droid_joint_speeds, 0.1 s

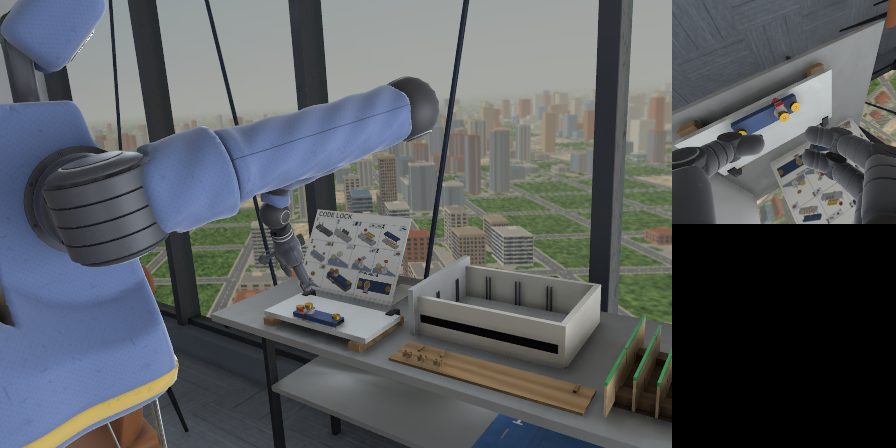R joints 101 9 -110 111 -56 -26 116, 709 211 185, 43 29 -85, 19 89 40, 45, tips 0 -34 159, 15 33 160, -15 33 160. Torso joints 740. Base. Camera -164 -959 684, 64 73 -23, 74 -67 -8

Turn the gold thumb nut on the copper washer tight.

[-0.02, 0.14, -0.08, 0.49, 0.10, -0.81, 0.14, 0.70, 0.000, 0.000, 0.000, 0.000, 0.000, 0.000, 0.000, 0.000, 0.000, 0.000, 0.000, 0.000, 0.00]
